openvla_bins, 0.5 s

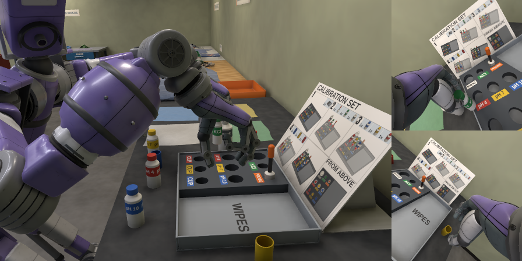R 56 52 549, 3 93 35, 98 -10 19, 44, tips 15 17 124, 24 76 125, 6 76 125, -10 40 66. L 71 -47 979, 3 93 36, -100 5 -5, 20, tips 15 -29 125, 24 -64 126, 6 -63 125, -10 -43 56. Base. Camera 480, -3 -93 -36

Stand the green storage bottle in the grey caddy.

128 128 128 128 128 128 116 128 128 128 128 128 128 128 128 128 128 128 128 198 143 81 130 152 137 12 128 128 128 128 128 128 128 128 128 128 128 128 128 128 128
